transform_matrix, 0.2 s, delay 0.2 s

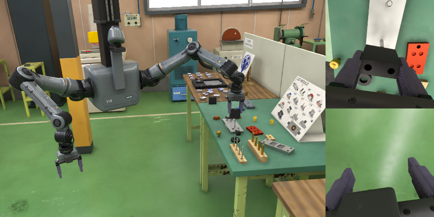R 363 -394 782, 0 0 -100, 0 -100 0, 94. L 504 572 947, 0 0 -100, 46 89 0, 58. Base. Camera 1660 -510 1574, -83 43 -36, 47 88 -4
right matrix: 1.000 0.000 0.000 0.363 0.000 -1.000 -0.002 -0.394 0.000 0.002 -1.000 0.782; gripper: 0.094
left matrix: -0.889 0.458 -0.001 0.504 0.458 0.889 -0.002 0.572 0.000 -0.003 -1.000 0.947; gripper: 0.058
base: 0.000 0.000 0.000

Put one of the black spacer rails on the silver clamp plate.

right matrix: 1.000 0.000 0.000 0.363 0.000 -1.000 0.000 -0.393 0.000 0.000 -1.000 0.782
left matrix: -0.908 0.418 0.001 0.525 0.418 0.908 -0.002 0.566 -0.001 -0.001 -1.000 0.945; gripper: 0.048
